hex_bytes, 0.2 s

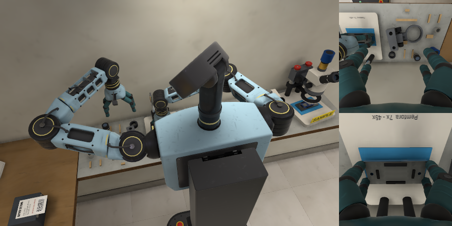R -101 973 788, -1 100 1, -98 -1 -19, 106, tips 19 -61 131, 19 61 131, -19 61 131, -19 -61 131. L -273 754 741, 0 100 0, -98 0 -18, 99, tips 19 58 131, 19 -58 131, -19 -58 131, -19 58 131. Base. Camera 1875, -6 73 68, 100 8 0

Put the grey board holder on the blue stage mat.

8007FB82B8008008002ED8008008008008008008008008008008008008008008008008008001BC800800800800800800800800800800800800800800800
